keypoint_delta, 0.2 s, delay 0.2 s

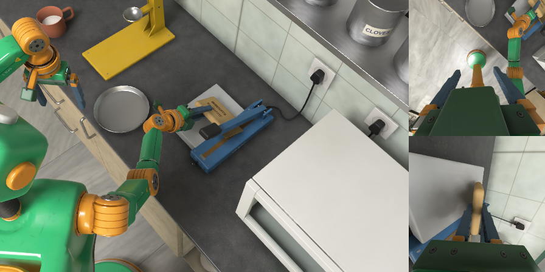R 60 1184 713, 69 50 52, 37 -86 34, 21. L -295 841 524, 0 100 0, 100 0 -6, 80. Camera 1281, 4 88 47, 100 -4 0

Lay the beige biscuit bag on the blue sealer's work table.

R503497502473541478501507504 L500500500500500500500500500
